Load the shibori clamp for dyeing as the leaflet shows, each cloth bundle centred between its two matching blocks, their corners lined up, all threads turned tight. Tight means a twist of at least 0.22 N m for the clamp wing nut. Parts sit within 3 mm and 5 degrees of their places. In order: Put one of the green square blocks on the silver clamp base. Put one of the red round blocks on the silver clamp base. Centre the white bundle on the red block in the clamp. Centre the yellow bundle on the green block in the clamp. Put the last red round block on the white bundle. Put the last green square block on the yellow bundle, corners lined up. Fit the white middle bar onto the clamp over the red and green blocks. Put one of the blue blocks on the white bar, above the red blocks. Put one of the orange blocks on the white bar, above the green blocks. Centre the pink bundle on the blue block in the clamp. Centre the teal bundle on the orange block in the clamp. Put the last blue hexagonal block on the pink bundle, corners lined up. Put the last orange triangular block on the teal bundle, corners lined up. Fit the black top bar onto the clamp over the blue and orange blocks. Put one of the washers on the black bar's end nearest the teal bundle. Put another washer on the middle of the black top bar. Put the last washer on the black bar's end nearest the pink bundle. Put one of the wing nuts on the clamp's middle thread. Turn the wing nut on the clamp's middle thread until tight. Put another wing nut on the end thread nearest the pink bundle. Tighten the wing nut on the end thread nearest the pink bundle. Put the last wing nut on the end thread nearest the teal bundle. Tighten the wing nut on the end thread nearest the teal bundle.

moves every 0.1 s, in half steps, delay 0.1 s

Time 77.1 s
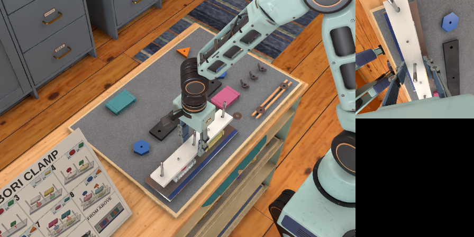C552 R515745419503600503425500566049e569608411

hold
hold
R493508496
R493502496
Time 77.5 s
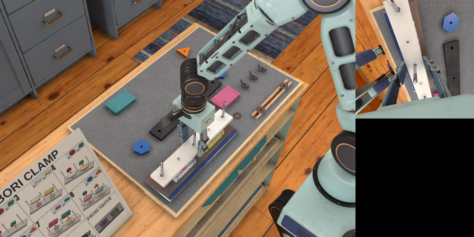C552 R514745418503600503425500566049e569609411

hold
hold
R492502498498502501510
R495502496498502501509
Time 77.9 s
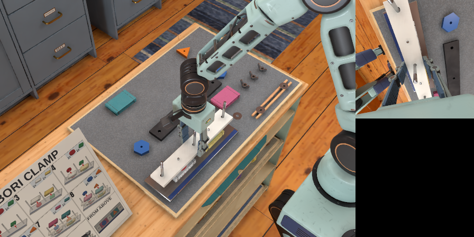C552 R514745418503600503425500566050e569608411

R500502500499502502500
hold
R499484502
R500458500
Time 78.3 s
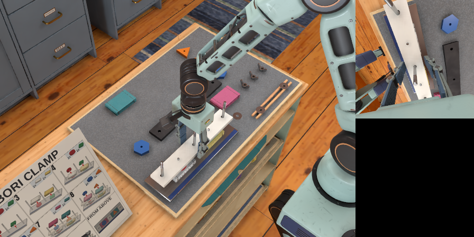C552 R514745418502600502425500566059e569609411

R498428499
R493406502500502500500
R476402505498506499500
R449410510498512499500
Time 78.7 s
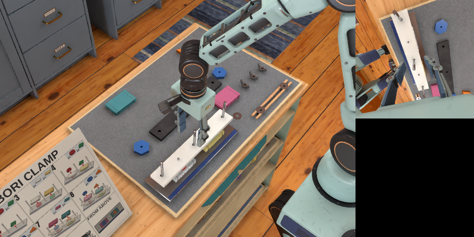C552 R512729418501600502426499567059e577603406

R423438515498518499500
R403472520498522499500
R394506521498522501500
R396532522499522502500
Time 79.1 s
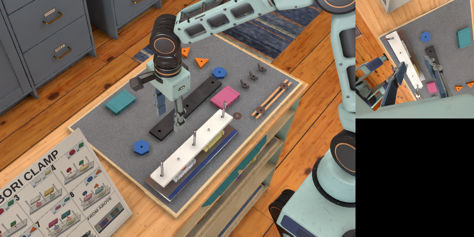C552 R495718422501600501436500577059e573605407

R411554518499520502500
R432576513499516502500
R455594510501510502500
R476602503501506502500
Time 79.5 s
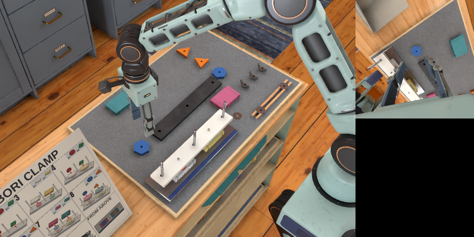C552 R478731426502600500447501585059e556618415

R491596502
R498578501
R499552502
R501524498
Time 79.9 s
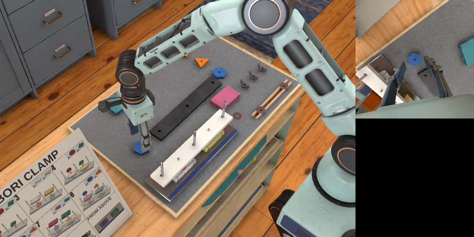C552 R476750426501600500448501586059e547628418

hold
hold
hold
R500514500
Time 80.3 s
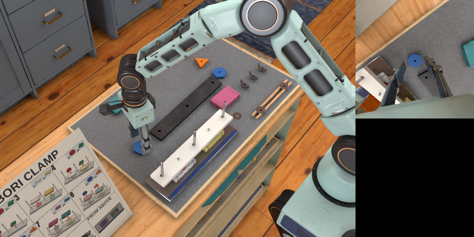C552 R476751426501600500448500586059e546629418

R500530500
R500536500
R500530500
R500518500
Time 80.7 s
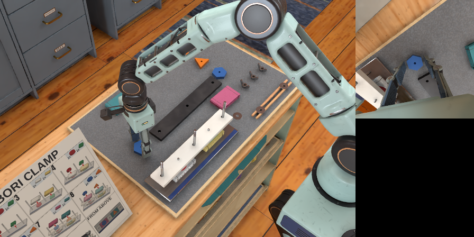C552 R476757426501600500448500585059e544631419

hold
hold
hold
R500500500500500500460
R500500500500500500460
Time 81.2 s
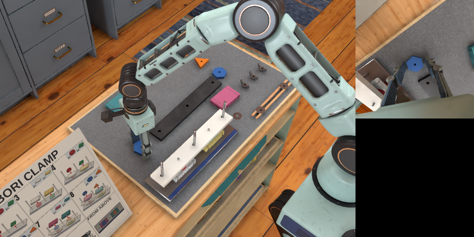C552 R476758426501600500448500585059e543632419

R500500500500500500460
R500500500500500500460
R500500500500500500490
R500500500500500500490
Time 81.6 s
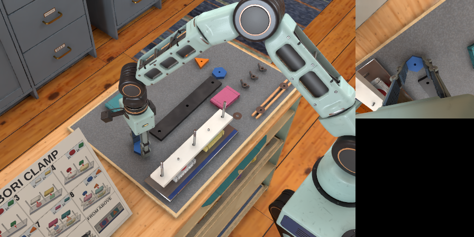C552 R476758426501600500448500585044e543632419

R500486500500500500490
R500460500
R513436491500496500500
R532422476500490500500
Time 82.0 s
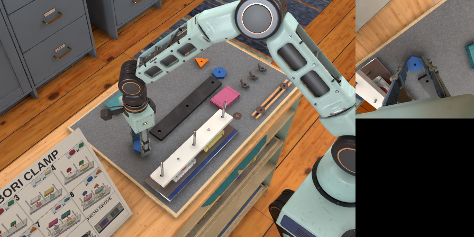C552 R476755426501600500448500585044e545630419

R555426460500482500500e562436480
R573444448499476498500
R581462442499474498500
R584472439499472498500
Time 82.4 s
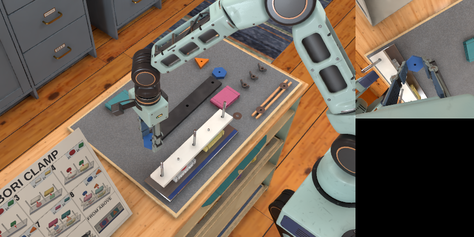C552 R487740418500600501438499578044e557617414

R574488445499476498500
R552508463499482498500
R529518479499490498500
hold
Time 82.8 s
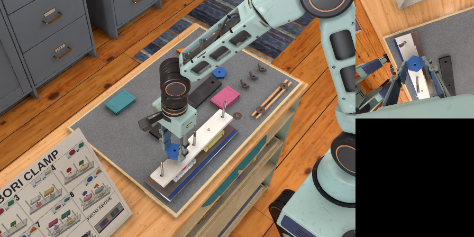C552 R502737407500600500425500567044e567608408

hold
hold
hold
R500510500
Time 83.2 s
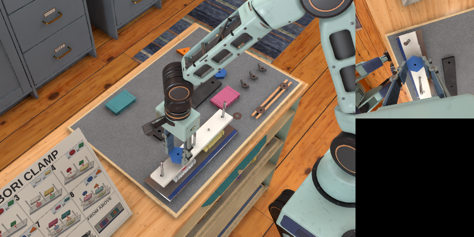C552 R503738406501600500425501566044e567608408

R502518501
R502520499
R501516498
R500510500
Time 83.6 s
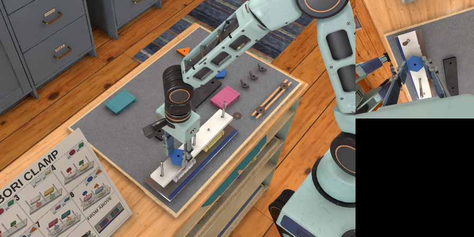C552 R504741406501600500425501566044e566609409

hold
hold
R500502500500500500515
hold
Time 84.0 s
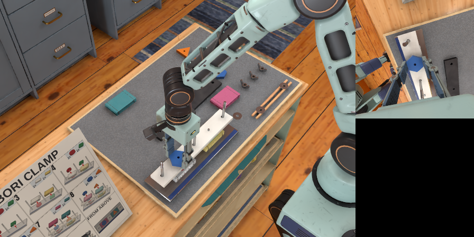C552 R504742406501600500425500566044e565610409

hold
hold
R500486500
R500458500
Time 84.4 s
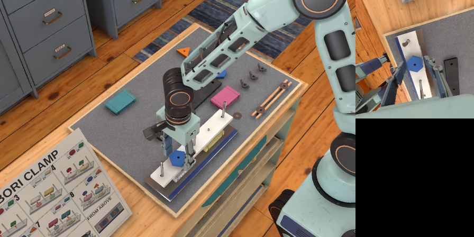C552 R504743406500600500425500566059e565610409

R500428506
R502408515
R506410537
R512426566498498499500
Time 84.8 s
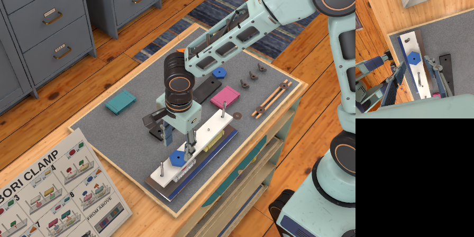C552 R504729407500600500425500566059e573605405

R516458590
R517490605501498498500
R518510611501498498500
R518518611
